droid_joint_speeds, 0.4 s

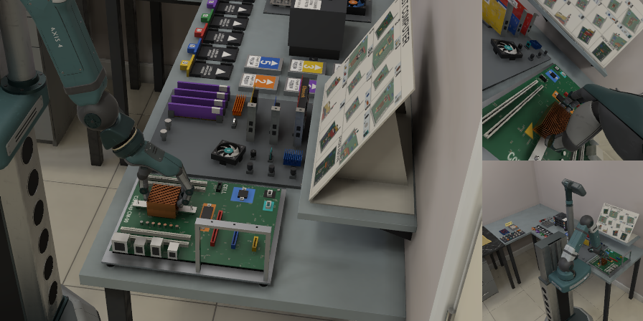R joints -92 36 128 -21 1, 30 476 56, -1 0 -100, -1 100 0, 53, tips 15 12 124, 24 80 126, 6 80 126. Torso joints 624. Base. Camera 1175 786 1040, -79 -11 -60, -15 99 2

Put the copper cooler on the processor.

[0.00, -0.06, 0.01, 0.04, 0.00, 0.33, -0.003, -0.059, 0.005, 0.002, 0.039, 0.002, 0.000, 0.039, 0.004, 0.000, 0.000, 0.000, 0.000]
